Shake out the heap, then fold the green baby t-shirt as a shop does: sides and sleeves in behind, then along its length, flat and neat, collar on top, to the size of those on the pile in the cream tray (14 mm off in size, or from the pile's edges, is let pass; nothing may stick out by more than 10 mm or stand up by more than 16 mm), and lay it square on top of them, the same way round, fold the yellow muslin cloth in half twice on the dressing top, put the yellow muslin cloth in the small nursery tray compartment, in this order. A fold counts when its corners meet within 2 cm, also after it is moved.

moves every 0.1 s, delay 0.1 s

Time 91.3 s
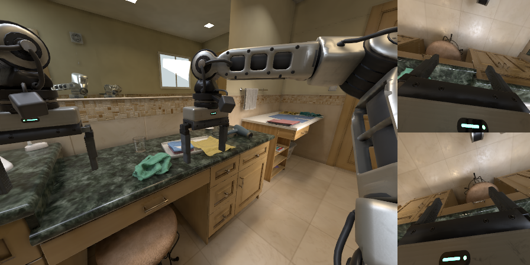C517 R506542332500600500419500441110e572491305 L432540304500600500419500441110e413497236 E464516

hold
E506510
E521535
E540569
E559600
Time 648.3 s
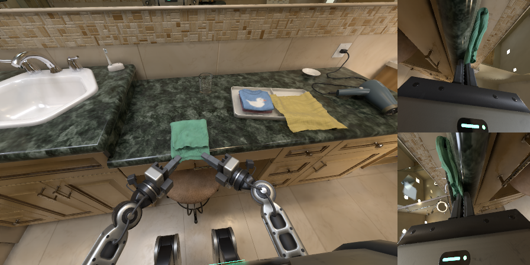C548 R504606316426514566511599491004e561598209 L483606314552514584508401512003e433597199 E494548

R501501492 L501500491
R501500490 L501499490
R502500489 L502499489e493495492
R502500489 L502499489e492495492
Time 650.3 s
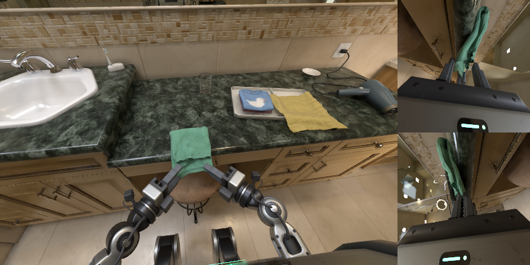C548 R506606305426515566511599490004e564592199 L485607302552514584508401512065e428592190 E494548

L500503501500500500515
L500503501
L500502501
hold
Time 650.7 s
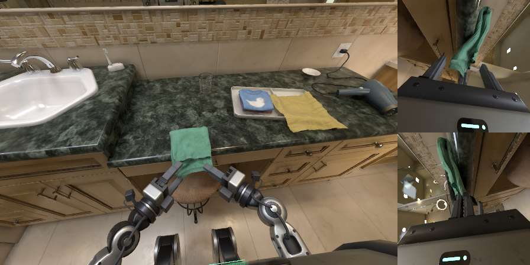C548 R506606305426515566511599490004e564593199 L485608302552514584508401512080e427592191 E494548

hold
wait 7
L499500505
L498500511
L498501516
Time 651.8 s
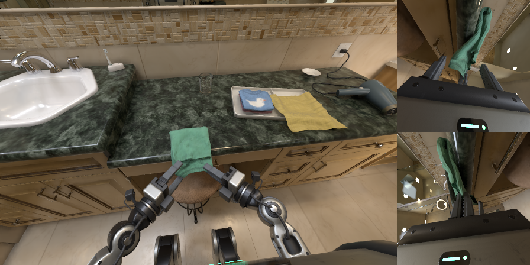C548 R506606305426515566511599490004e564592199 L485608304552514584508401512080e427593192 E494548

L498501517
L498501517
L498501516
L498500513
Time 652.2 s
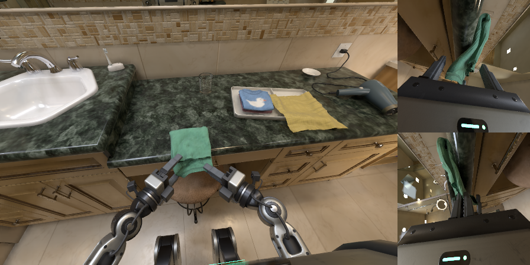C548 R506606305426515566511599490004e564592199 L484608311552514584508401512080e429596198 E494548

L498500509500500500492
L499500504
L500499501500500500475
L500498499
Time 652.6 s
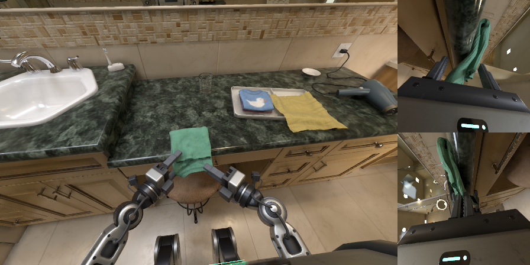C548 R506606305426515566511599490004e564592199 L484608314552514584508401512057e430597200 E494548

L500497499500500500490
L500496500500500500481
L500497500500500500490
L500497499500500500490
